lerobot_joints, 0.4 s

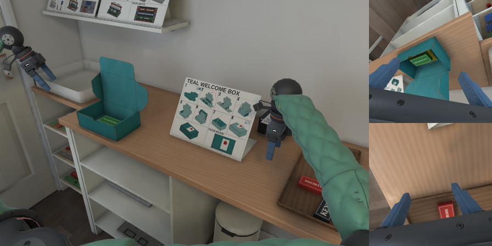R joints 100 65 -90 98 -84 98 -53, 769 -470 120, 0 0 -100, 100 -6 0, 76. L joints 113 84 -90 120 109 -81 -9, 617 437 227, 30 -36 -88, 74 67 -2, 110. Torso joints 519. Base. Camera -24 -576 661, 75 43 -51, 50 -87 1
{"right_j1.pos": 100.0, "right_j2.pos": 64.8, "right_j3.pos": -89.7, "right_j4.pos": 98.3, "right_j5.pos": -84.5, "right_j6.pos": 98.0, "right_j7.pos": -52.7, "right_grip.pos": 69, "left_j1.pos": 113.3, "left_j2.pos": 84.0, "left_j3.pos": -89.8, "left_j4.pos": 120.3, "left_j5.pos": 109.5, "left_j6.pos": -81.1, "left_j7.pos": -8.6, "left_grip.pos": 100, "t1.pos": 519.3, "forward.pos": 0.0, "left.pos": 0.0, "turn_left.pos": 0.0}

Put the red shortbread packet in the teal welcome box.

{"right_j1.pos": 100.5, "right_j2.pos": 68.2, "right_j3.pos": -90.9, "right_j4.pos": 88.4, "right_j5.pos": -86.2, "right_j6.pos": 98.4, "right_j7.pos": -65.7, "right_grip.pos": 69, "left_j1.pos": 113.3, "left_j2.pos": 83.9, "left_j3.pos": -89.7, "left_j4.pos": 120.2, "left_j5.pos": 109.5, "left_j6.pos": -81.2, "left_j7.pos": -8.5, "left_grip.pos": 100, "t1.pos": 518.6, "forward.pos": 0.0, "left.pos": 0.0, "turn_left.pos": 0.0}
